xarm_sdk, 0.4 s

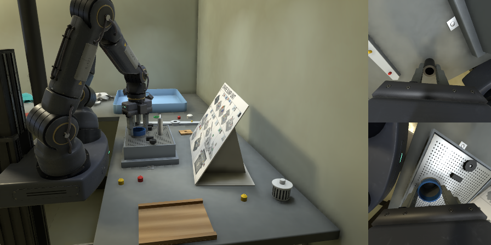R 301 37 96, 0 0 -100, 84 55 0, 59. L 287 287 40, 0 0 -100, -64 -77 0, 30. Base. Camera 309 -995 451, 16 94 -30, 99 -17 1
right.set_servo_cartesian([300.8, 36.8, 95.6, 179.8, 0.1, 123.2])
right.set_gripper_position(457)
left.set_servo_cartesian([287.5, 286.9, 40.3, 179.9, 0.1, -39.7])
left.set_gripper_position(229)
base.move(0.0, 0.0, 0.0)

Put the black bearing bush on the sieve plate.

right.set_servo_cartesian([301.5, 36.5, 93.9, 179.8, 0.2, 69.9])
right.set_gripper_position(420)
left.set_servo_cartesian([287.7, 286.7, 39.5, 179.8, 0.1, -39.7])
left.set_gripper_position(191)
base.move(-0.1, -0.1, 0.0)
